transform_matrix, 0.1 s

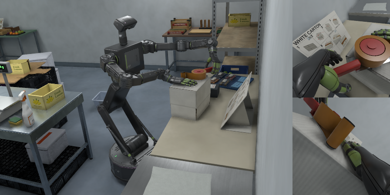R 571 43 975, 43 16 -89, 84 29 45, 29, tips 55 104 74, 27 144 96, 5 153 100, -18 145 97, -40 123 85. L 627 289 1059, -24 -36 -90, -91 40 9, 73, tips 15 -3 124, 21 -91 125, 4 -91 126, -13 -91 122, -28 -92 108. Base. Camera 1670 -1548 1845, -62 66 -42, 75 65 -9
right matrix: -0.332 0.842 0.426 0.571 0.943 0.291 0.160 0.043 0.011 0.455 -0.891 0.975; gripper: 0.029; thumb: 0.055 0.104 0.074; index: 0.027 0.144 0.096; middle: 0.005 0.153 0.100; ring: -0.018 0.145 0.097; little: -0.040 0.123 0.085
left matrix: -0.333 -0.911 -0.244 0.627 -0.842 0.404 -0.358 0.289 0.424 0.087 -0.901 1.059; gripper: 0.073; thumb: 0.015 -0.003 0.124; index: 0.021 -0.091 0.125; middle: 0.004 -0.091 0.126; ring: -0.013 -0.091 0.122; little: -0.028 -0.092 0.108
base: 0.000 0.000 0.000

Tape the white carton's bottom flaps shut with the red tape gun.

right matrix: -0.340 0.850 0.402 0.570 0.940 0.305 0.151 0.043 0.006 0.429 -0.903 0.964; gripper: 0.027; thumb: 0.055 0.104 0.075; index: 0.028 0.140 0.100; middle: 0.005 0.152 0.102; ring: -0.017 0.142 0.101; little: -0.040 0.123 0.086
left matrix: -0.336 -0.905 -0.263 0.629 -0.892 0.395 -0.221 0.297 0.304 0.160 -0.939 1.055; little: -0.028 -0.093 0.108
